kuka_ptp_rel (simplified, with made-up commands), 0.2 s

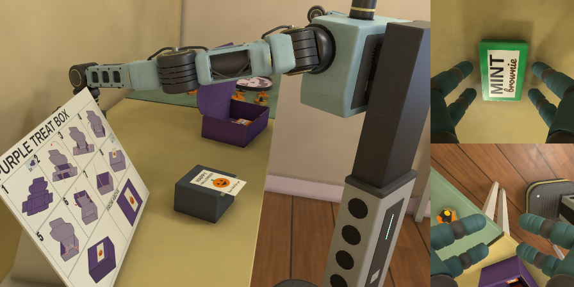R joints 69 78 -63 112 -92 98 40, 423 -355 1023, 0 0 -100, -99 11 0, 29, tips 19 -23 109, 19 23 109, -19 23 109, -19 -23 109. L joints 66 60 -77 50 -94 77 -40, 508 540 870, -1 0 -100, 87 -50 0, 65, tips 19 40 131, 19 -40 131, -19 -41 131, -19 41 131. Torso joints 733. Base. Camera -513 1066 1406, 64 -65 -40, -68 -73 8

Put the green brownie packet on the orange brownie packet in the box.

R: GRIP(28.9)
L: PTP_REL {A1 -0.05, A2 -0.03, A3 0.00, A4 0.08, A5 -0.02, A6 -0.04, A7 0.10}
L: GRIP(67.6)
L: SET_ring({ring_x 0.0, ring_y 1.3, ring_z 0.0})
